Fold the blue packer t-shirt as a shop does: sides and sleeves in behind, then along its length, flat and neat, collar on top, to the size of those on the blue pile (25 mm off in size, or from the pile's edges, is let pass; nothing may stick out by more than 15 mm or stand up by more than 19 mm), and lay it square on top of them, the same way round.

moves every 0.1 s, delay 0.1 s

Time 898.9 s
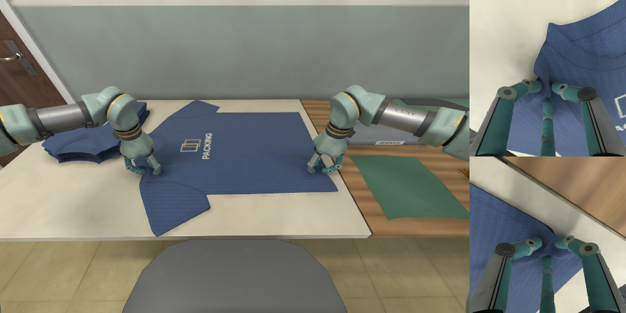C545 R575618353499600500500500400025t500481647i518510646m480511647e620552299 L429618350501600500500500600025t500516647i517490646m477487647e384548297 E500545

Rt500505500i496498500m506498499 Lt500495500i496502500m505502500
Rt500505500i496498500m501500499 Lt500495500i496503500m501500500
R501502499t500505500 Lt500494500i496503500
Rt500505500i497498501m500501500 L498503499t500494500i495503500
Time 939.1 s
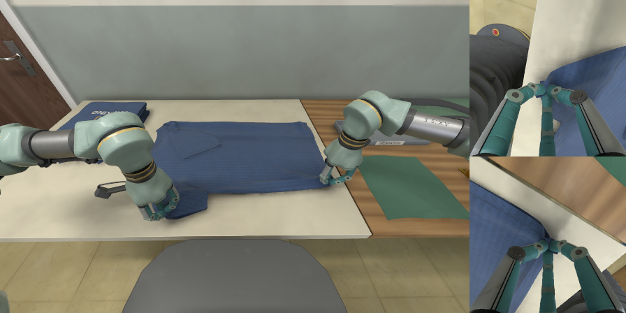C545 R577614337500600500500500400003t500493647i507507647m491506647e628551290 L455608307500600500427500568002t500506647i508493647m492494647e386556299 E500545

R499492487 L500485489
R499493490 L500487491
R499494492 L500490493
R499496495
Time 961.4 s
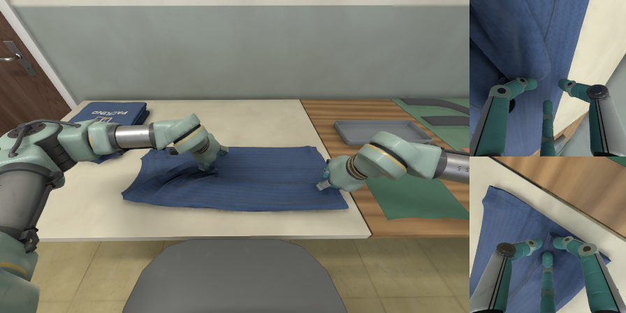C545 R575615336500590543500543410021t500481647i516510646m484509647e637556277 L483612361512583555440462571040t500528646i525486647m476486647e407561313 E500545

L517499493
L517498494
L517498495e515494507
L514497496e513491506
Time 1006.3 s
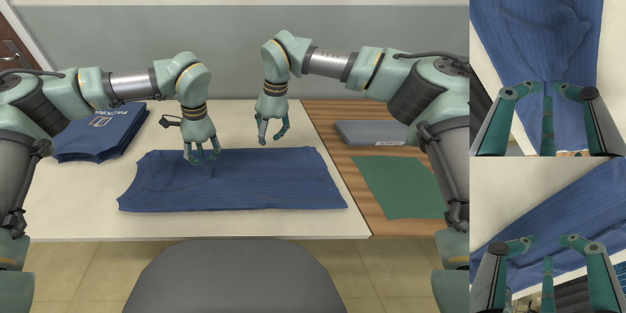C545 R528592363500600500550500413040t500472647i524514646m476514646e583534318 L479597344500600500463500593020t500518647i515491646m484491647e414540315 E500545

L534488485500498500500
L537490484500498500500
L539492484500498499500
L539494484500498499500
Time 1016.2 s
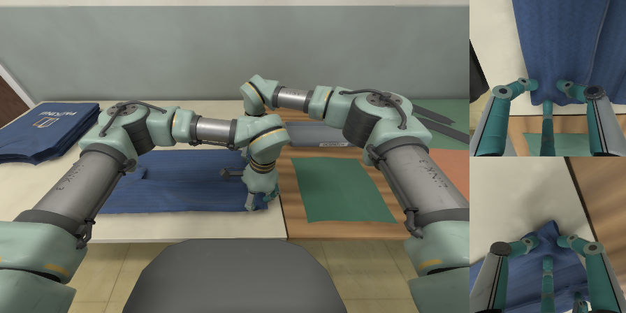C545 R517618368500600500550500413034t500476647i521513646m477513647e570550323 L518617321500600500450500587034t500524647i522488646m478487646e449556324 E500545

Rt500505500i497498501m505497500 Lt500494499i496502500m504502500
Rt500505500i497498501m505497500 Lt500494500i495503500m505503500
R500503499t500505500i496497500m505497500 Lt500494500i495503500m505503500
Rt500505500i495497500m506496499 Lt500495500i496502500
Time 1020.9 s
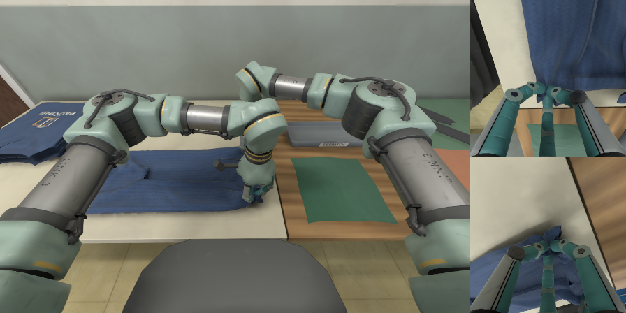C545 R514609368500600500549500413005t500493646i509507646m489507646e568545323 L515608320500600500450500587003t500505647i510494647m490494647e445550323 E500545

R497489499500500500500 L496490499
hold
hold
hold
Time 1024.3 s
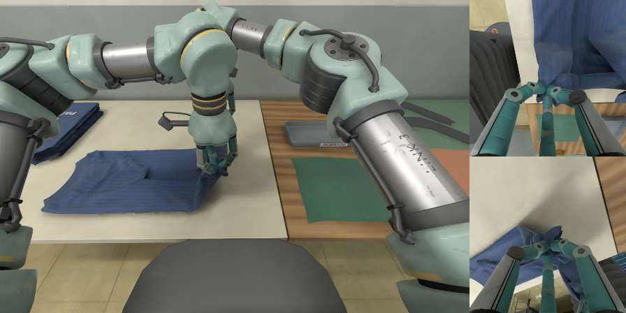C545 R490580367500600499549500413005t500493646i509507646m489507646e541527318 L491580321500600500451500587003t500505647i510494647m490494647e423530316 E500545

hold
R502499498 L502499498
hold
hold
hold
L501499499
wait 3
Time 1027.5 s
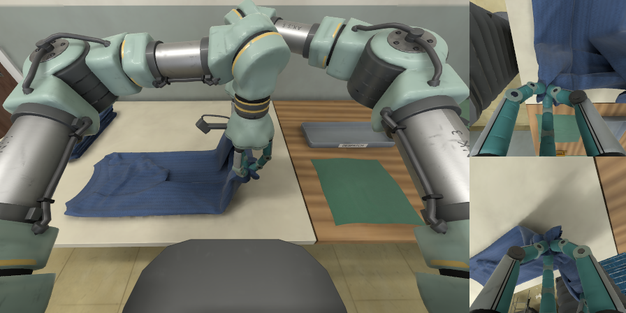C545 R508580365500600500550500414005t500493646i509507646m489507646e562526319 L510580319500600499451500587003t500505647i510494647m490494647e441529319 E500545

R520499497 L520499497 B501518499
R519499496 L519499497 B502518499
R519498496 L519499496 B502518499
R519499497 L519499497 B502518500
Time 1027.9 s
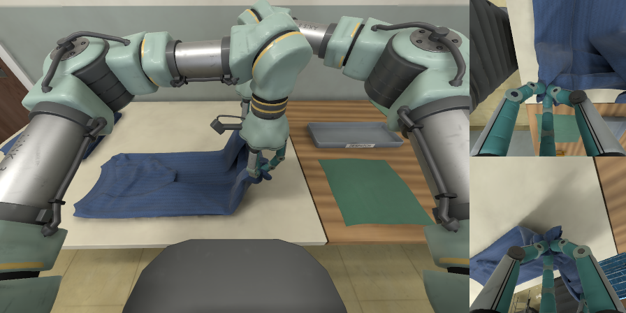C545 R515580364500600500550500414005t500493646i509507646m489507646e569525318 L517580318499600499450500587003t500505647i510494647m490494647e448529320 E500545

R520499497 L520499497 B501518499
R519498496 L519499497 B502517500
R520498496 L520499496 B502517499
R520499497e515505498 L519499497 B502517500
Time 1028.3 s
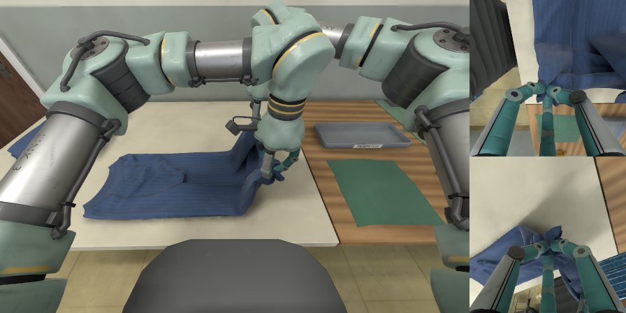C545 R523580363500600500550500414005t500493646i509507646m489507646e576525317 L524580317500600499450501587003t500505647i510494647m490494647e455528319 E500545

R519500498 L519499497 B501517499
R518499497 L518498497 B502517500
R517498496 L518498496 B502517499
R517498497 L517498497e518504498 B502516500
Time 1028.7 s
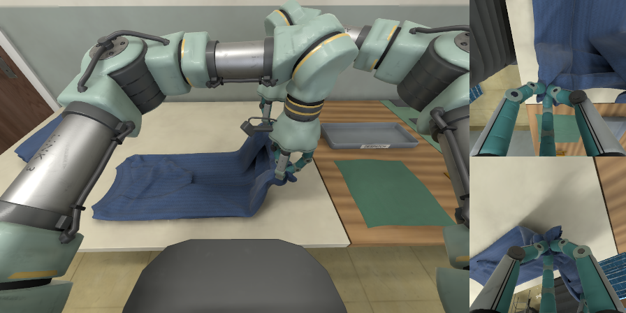C545 R529580363500600500550500414005t500493646i509507646m489507646e582526316 L531580317499600499450500587003t500505647i510494647m490494647e462528318 E500545

R516498497 L516499497 B501515499
R516498497 L516499497 B501515500
R515499497 L516499497 B501514499
R514499497 L514499497 B502513500
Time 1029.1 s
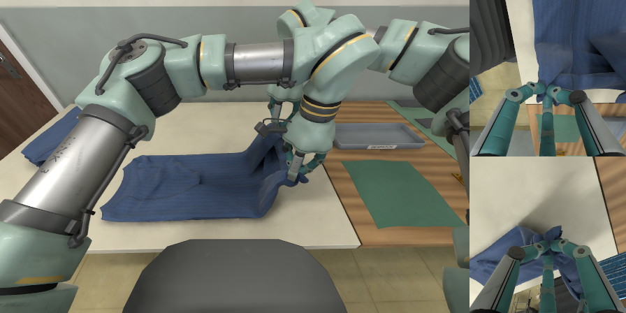C545 R536580362500600500550500414005t500493646i509507646m489507646e587526314 L538580316499600499450501587003t500505647i510494647m490494647e468529317 E500545

R513499498 L513499498 B502513500
R513499498 L513499498 B501512500
R511499498 L511499498 B501511499
R511498496 L510498497 B501510499
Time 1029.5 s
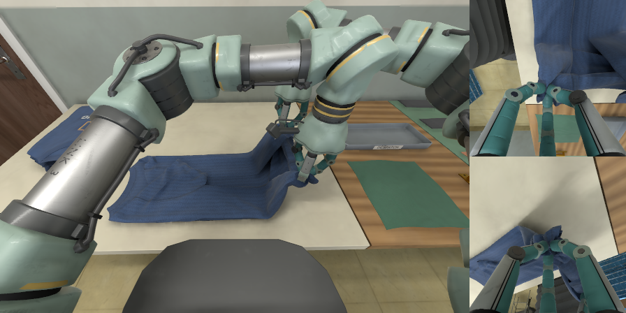C545 R541580362500600500550500414005t500493646i509507646m489507646e591526312 L543580316499600499450501587003t500505647i510494647m490494647e474529316 E500545

R510498497 L510498497 B501510500
R509498498 L509499498 B501508500
R507498498 L507499498 B501507500
R506498498 L506499499 B501506500
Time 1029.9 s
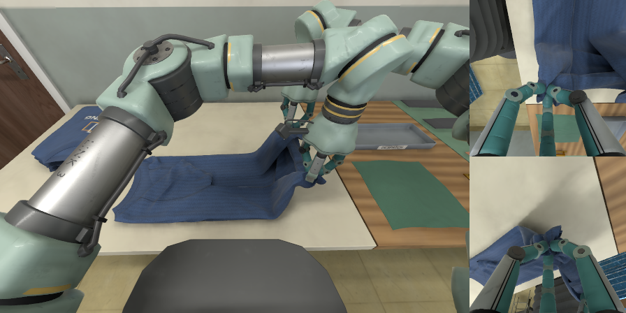C545 R545580361500600500550500414005t500493646i509507646m489507646e594526311 L547580315499600499450500587003t500505647i510494647m490494647e477528315 E500545

R505499498 L505499499 B500505500
R503498498 L503498498 B500504500
R503498498 L503498498 B500503500
B500502500
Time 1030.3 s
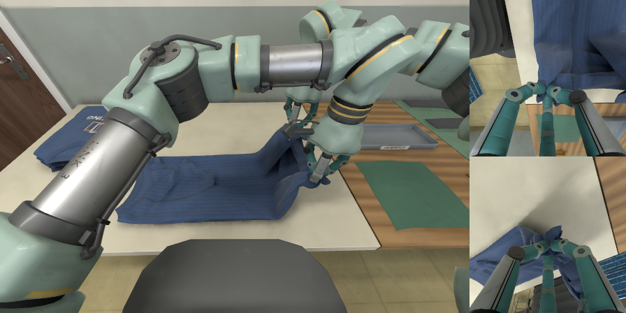C545 R547580361500600500550500414005t500493646i509507646m489507646e595526310 L549580315499600499450500587003t500505647i510494647m490494647e480528314 E500545

R500499499500499500500
hold
hold
L499499498
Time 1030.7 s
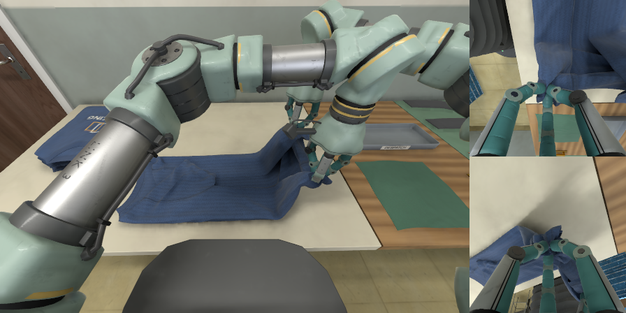C545 R548580361500600500551500414005t500493646i509507646m489507646e596526310 L550580315500600499450500587003t500505647i510494647m490494647e480528314 E500545

hold
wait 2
R498495499 L497495499
R497491499 L496491499
R494485499 L493485498
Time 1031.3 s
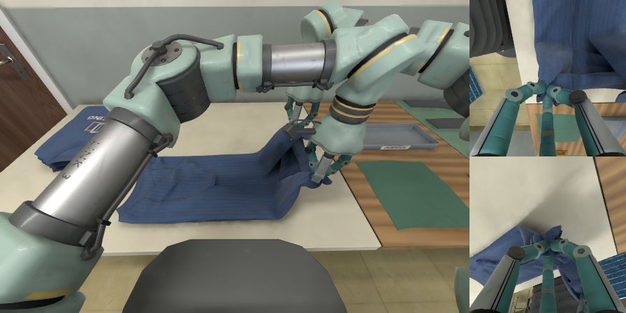C545 R547579361500600499551500414005t500493646i509507646m489507646e596526310 L549579315500600499450500587003t500505647i510494647m490494647e480528314 E500545

R492480498 L491481498
R490478498 L488478498
R489477498501501499500 L487477498
R488478499 L486478498501500499500
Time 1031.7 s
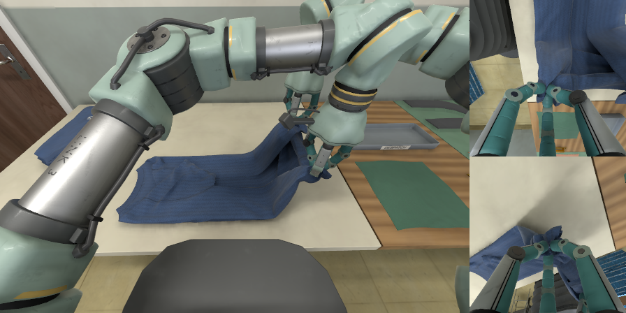C545 R545573361500600500551500414005t500493646i509507646m489507646e593522310 L546573315500600499450500587003t500505647i510494647m490494647e478524313 E500545

R487479499 L486479498
R486480498500500499500 L484481499
R484482498500500498500 L483482498500500498500
R483483498500500497500 L482483498500500497500
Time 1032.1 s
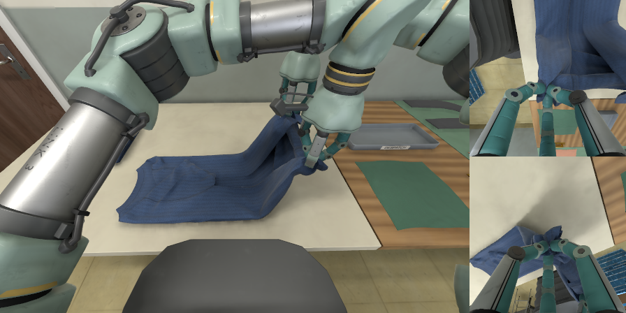C545 R541566361501600500550500414005t500493646i509507646m489507646e589517310 L542566315501600500450500587003t500505647i510494647m490494647e473519313 E500545

R482484498500500496500 L481484498500500496500
R481486498500500496500 L481485498500500497500
R482487498 L482487498500500497500
R485490498500500498500 L485490498
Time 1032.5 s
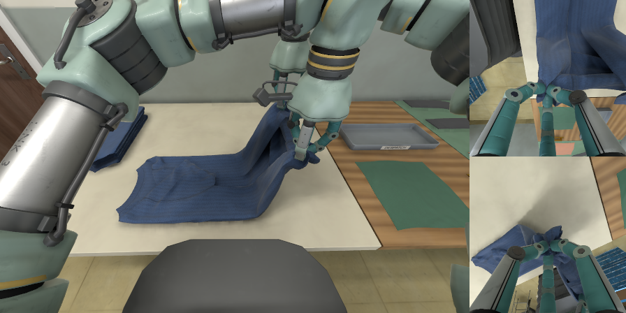C545 R534561361506600500550497414005t500493646i509507646m489507646e579512310 L535561314505600500450502587003t500505647i510494647m490494647e464517314 E500545

R489493498 L488493498
R494496498500500499500
L497498499500500499500
L499499499
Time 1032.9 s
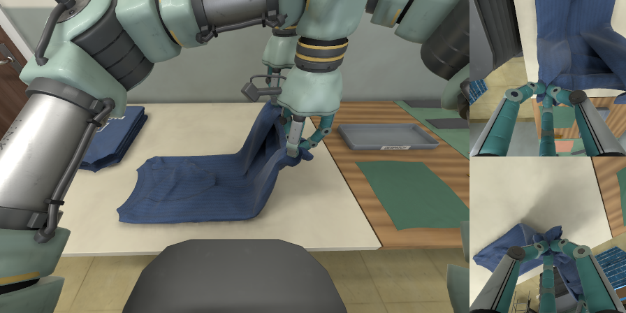C545 R531559360507600500550497414005t500493646i509507646m489507646e576511311 L532559314506600500450503587003t500505647i510494647m490494647e461516314 E500545

hold
R499498499
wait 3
R498499499 L498498499
R497498499
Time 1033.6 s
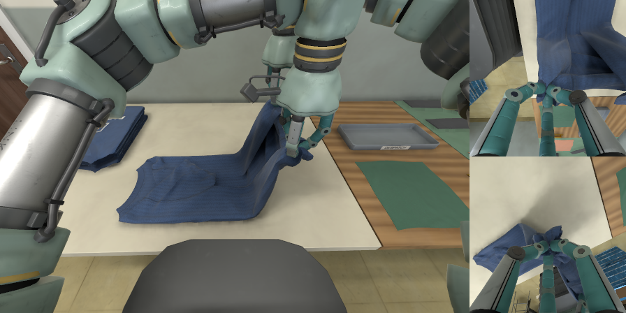C545 R531559361507600500550497414005t500493646i509507646m489507646e576511311 L532559314507600500450503587003t500505647i510494647m490494647e460517315 E500545

hold
L498499498
hold
hold
hold
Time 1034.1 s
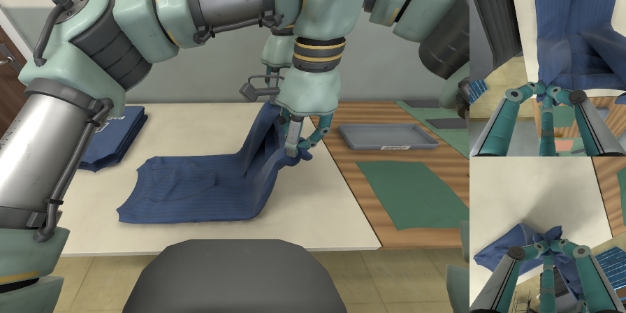C545 R531559361507600500550497414005t500493646i509507646m489507646e576511311 L532559314507600500450503587003t500505647i510494647m490494647e460516315 E500545

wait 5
B500504500
B500513500
B499527499
L494498499 B499540499
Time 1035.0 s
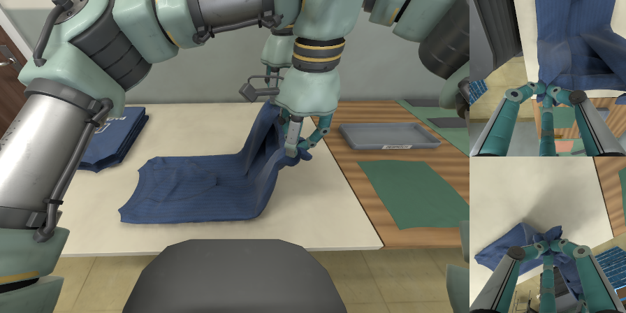C545 R530559361506600500550497414005t500493646i509507646m489507646e573511311 L531559314506600500450503587003t500505647i510494647m490494647e457517314 E500545

B499551499
B499559500
B499564500
B499566499
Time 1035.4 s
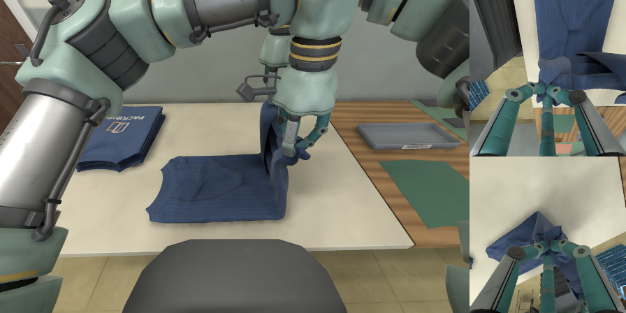C545 R530559361507600500550497414005t500493646i509507646m489507646e578510311 L531559314507600500450503587003t500505647i510494647m490494647e462517315 E500545

B499564499
B499560499
B499552499
B499542499
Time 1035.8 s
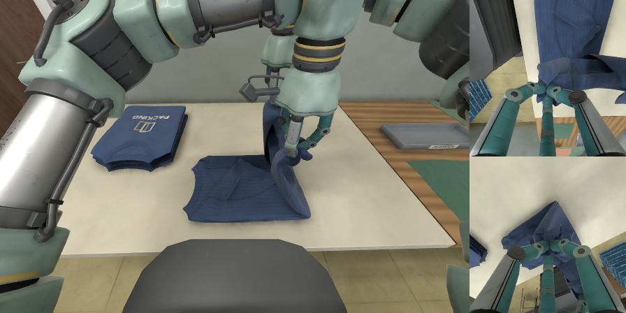C545 R531559361507600500550496414005t500493646i509507646m489507646e577511311 L532559314507600500450503587003t500505647i510494647m490494647e461516315 E500545

B499530500
B500516500
hold
hold
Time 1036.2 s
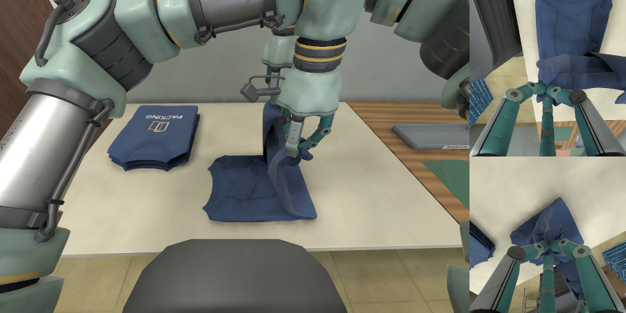C545 R532559361507600500550496414005t500493646i509507646m489507646e578511311 L533559314508600500450504587003t500505647i510494647m490494647e462517315 E500545

hold
hold
hold
hold
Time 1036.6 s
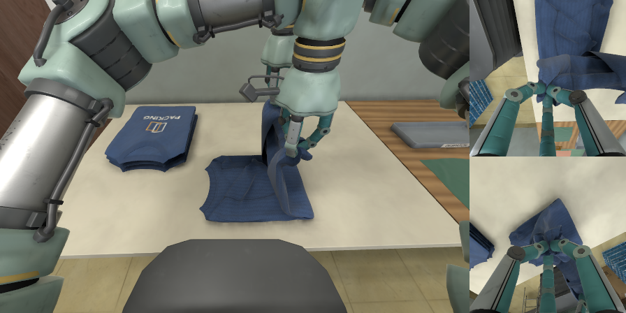C545 R531559361506600500550497414005t500493646i509507646m489507646e575511311 L532559314507600500450503587003t500505647i510494647m490494647e459517315 E500545

hold
hold
hold
hold
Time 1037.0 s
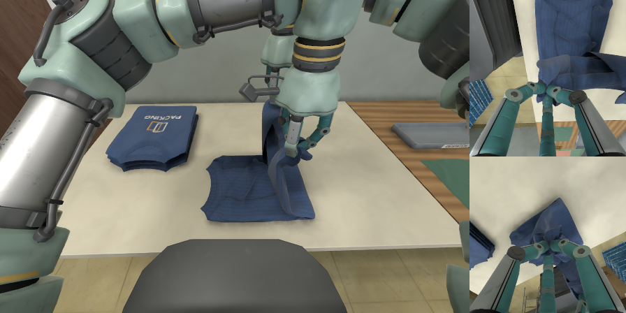C545 R531559361507600500550497414005t500493646i509507646m489507646e575511311 L532559314507600500450503587003t500505647i510494647m490494647e460517315 E500545

hold
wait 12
R501498499500500499500 L501498499500500499500
R504496499 L504496499
R508494499500500497500 L508495499500500497500
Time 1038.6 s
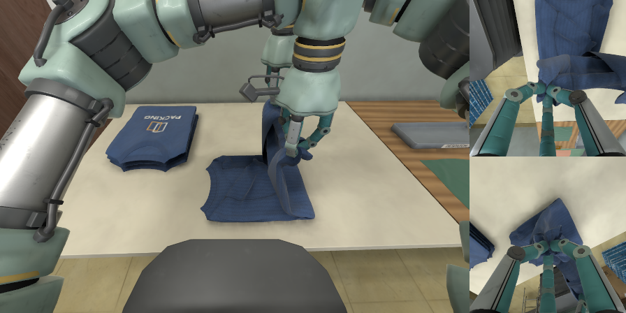C545 R531559361507600500550496414005t500493646i509507646m489507646e576511311 L532559314508600500450504587003t500505647i510494647m490494647e460517315 E500545

R511493499500500497500 L511493499500500497500
R514493499500500495500 L514493499500500495500
R517493499500500495500 L517492499500500495500
R519492499501500494500 L519492500500500494500
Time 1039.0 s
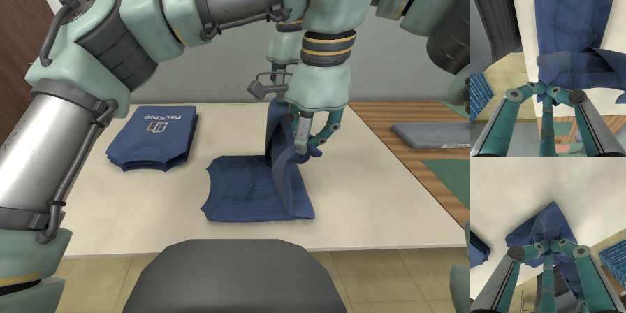C545 R536557361511599500550494414005t500493646i509507646m489507646e576509310 L537557314512599500450506587003t500505647i510494647m490494647e462517314 E500545

R520493499501500494500 L520493500500500494500
R520494500500500493500 L520494500500499493500
R520494500500500493500 L520495500501499493500
R520495500500500493500 L520495499500500493500
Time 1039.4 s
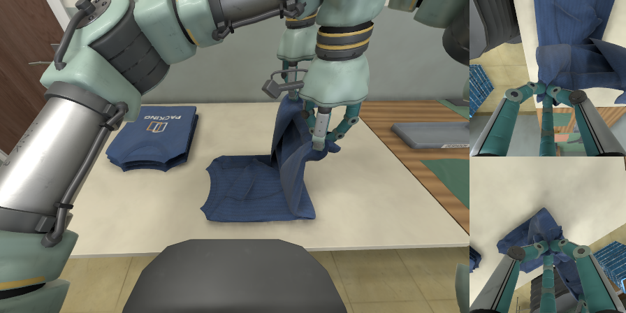C545 R543555361519598500549491414005t500493646i509507646m489507646e577506308 L544555315519598500450510586003t500505647i510494647m490494647e466517314 E500545

R520496499500500494500 L520496499500500494500
R521498499500500494500 L521498499500500494500
R522499499500500495500 L522499500501500495500
R522500500500500495500 L522500499500500495500
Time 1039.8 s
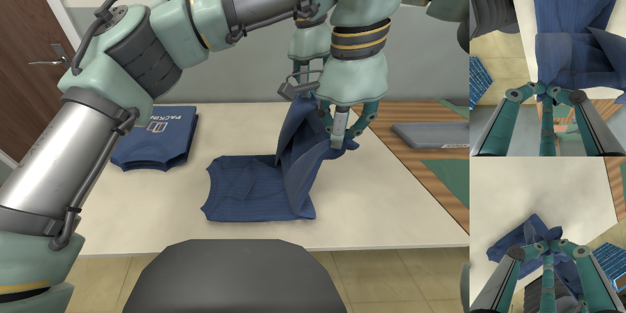C545 R551554362526597500549487414005t500493646i509507646m489507646e578504306 L552554315526597500451513586003t500505647i510494647m490494647e470519314 E500545

R522500500500500496500 L521500500500500495500
R522501500501500496500 L521501500500500495500
R522502499501500495500 L522502500501500495500
R522502499500500495500 L522503499500500496500
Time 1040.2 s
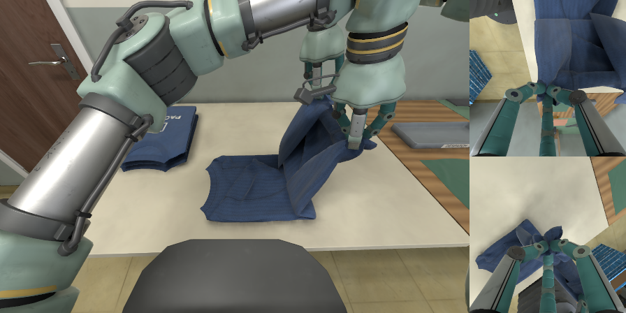C545 R561555362532595500548485414004t500493646i509507646m489507646e583503304 L561555316532595500452516586003t500505647i510494647m490494647e476522313 E500545

R521503499500500496500 L521503499500500496500
R519503500500500496500 L519503499500500496500
R516503500 L516503500
R512502499500500497500 L512503499500500497500
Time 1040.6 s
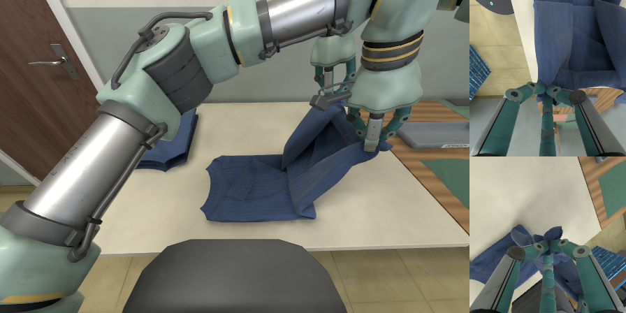C545 R567556362536593500547482414004t500493646i509507646m489507646e585504303 L568556316536593500453518586003t500505647i510494647m490494647e480524312 E500545

R508502499 L508502500m531518474
L504501499
R501500499
hold
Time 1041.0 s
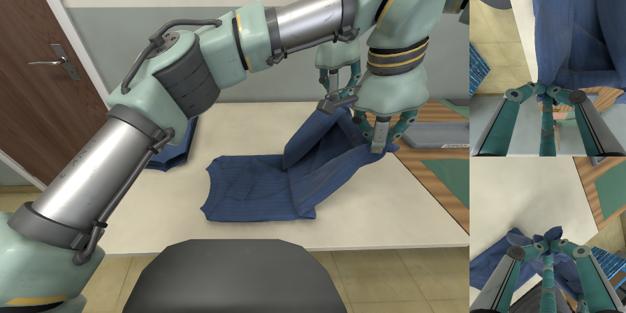C545 R570557363537593500547481414004t500493646i509507646m489507646e586504303 L571557316538593500453519586003t500505647i510494647m490494647e483525312 E500545

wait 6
R500497498500500499500 L500497499500500499500
R502495498500500497500 L502495499500500497500
R504493499500500495500 L505493499500500495500
R507491499500500493500 L507492498501500493500
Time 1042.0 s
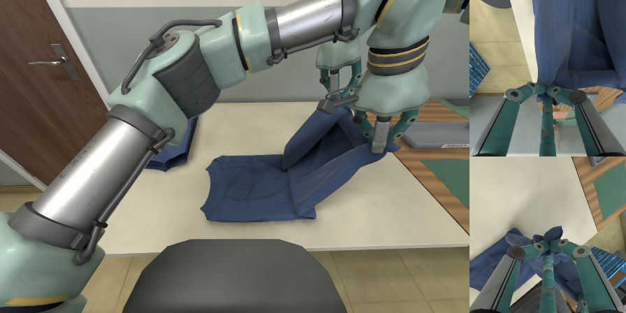C545 R571557362538592500547481414004t500493646i509507646m490507646e586504303 L572557316539592500453520586003t500505647i510494647m490494647e483526312 E500545

R508490499500500492500 L509491498501500492500
R510489499501500492500 L509490499500500492500
R510489499501500491500 L510490499500500492500
R510490499500500491500m530482476 L510490499500500491500
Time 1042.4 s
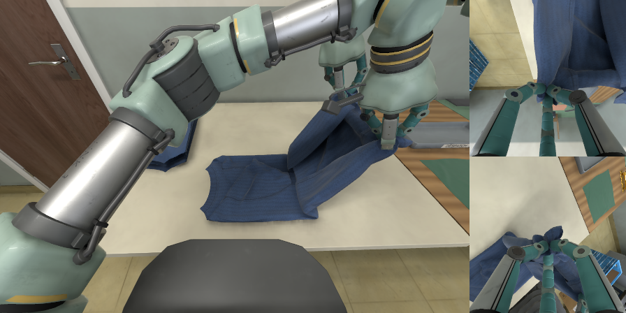C545 R575554363547588500544477413004t500493646i509507646m490507646e584501302 L576554316547588500456524586003t500505647i510494647m490494647e483528312 E500545

R509490498500499491500 L510490498500500491500
R510489498500500491500 L510489499500500491500
R510489499500500491500 L510489499500500491500e503512502
R510490499500500491500 L510490499500500491500
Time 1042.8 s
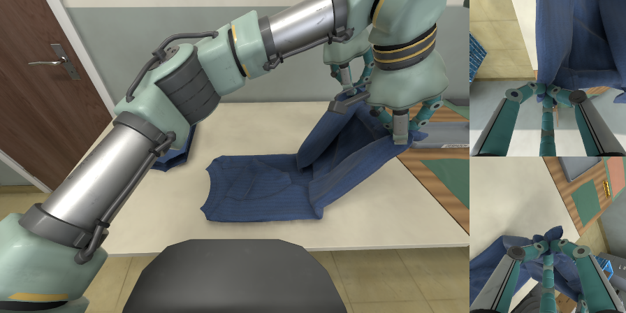C545 R579551363555583501542472414004t500493646i509507646m490507646e582499301 L580551316555583500458528586003t500505647i510494647m490494647e483530313 E500545

R509490499500500492500 L509491499500499491500
R509490499500500492500 L508491499500499492500
R507492499500500493500 L507492498500500494500i468519474
R504494499 L505494499500500495500
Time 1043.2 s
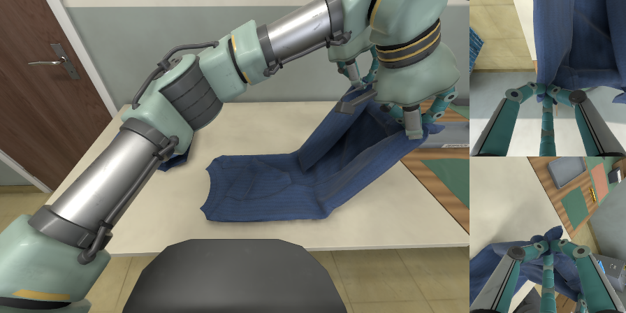C545 R583547363564577500539468414004t500493646i509507646m490507646e579497300 L584548316564577501460532586003t500505647i510494647m490494647e483533314 E500545

R502496499 L502496499
R500497499501500499500
hold
R499498498
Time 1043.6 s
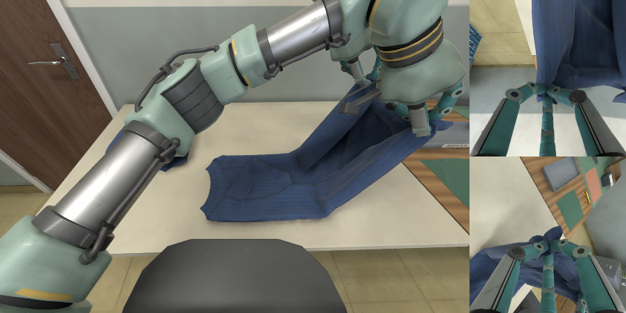C545 R584546363566575500538467414004t500493646i509507646m490507646e578496300 L585546316567574501462534586003t500505647i510494647m490494647e484534314 E500545

hold
hold
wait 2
R499502499 L499501498
R499505499500500501500 L499504498500500501500
